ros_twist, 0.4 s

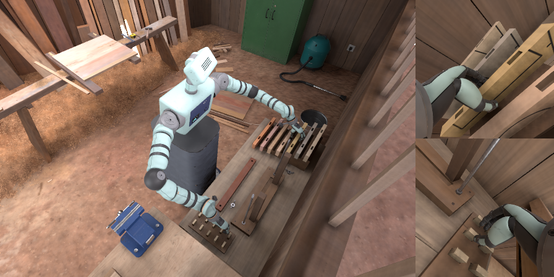R 538 -373 73, 0 0 -100, 100 0 0, 22, tips 12 22 104, 18 57 105, 4 56 105. L 609 386 126, 12 0 -99, -99 0 -12, 39, tips 13 -13 104, 18 -65 106, 4 -65 105. Base. Camera 710 -736 1286, -38 51 -77, 80 60 0

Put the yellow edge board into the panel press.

right_twist: {linear: {x: 0.000, y: 0.000, z: 0.000}, angular: {x: 0.00, y: 0.00, z: 0.00}}
right_gripper: {position: 0.022}
right_thumb: {thumb_x: 0.000, thumb_y: 0.000, thumb_z: 0.000}
right_index: {index_x: 0.000, index_y: 0.000, index_z: 0.000}
right_middle: {middle_x: 0.000, middle_y: 0.000, middle_z: 0.000}
left_twist: {linear: {x: 0.000, y: 0.000, z: 0.000}, angular: {x: 0.00, y: 0.00, z: 0.00}}
left_gripper: {position: 0.020}
left_thumb: {thumb_x: 0.003, thumb_y: -0.044, thumb_z: 0.001}
left_index: {index_x: 0.000, index_y: 0.010, index_z: 0.000}
left_middle: {middle_x: 0.000, middle_y: 0.010, middle_z: 0.000}
cmd_vel: {linear: {x: 0.000, y: 0.000}, angular: {z: 0.000}}
